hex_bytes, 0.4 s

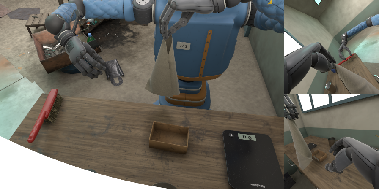R -163 440 590, 71 70 -5, 10 -17 -98, 42, tips 17 18 123, 26 76 124, 6 76 125, -15 76 121. L 58 293 545, -49 87 -4, 87 49 -6, 0, tips 16 -39 124, 24 -52 125, 6 -47 125, -13 -48 121. Camera 1478, -3 71 71, 100 4 0

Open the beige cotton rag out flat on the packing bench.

8008008008008008008FC8008008008008008008008008008008008008008767DA60764B582FFF800800800800800800800800800800800800
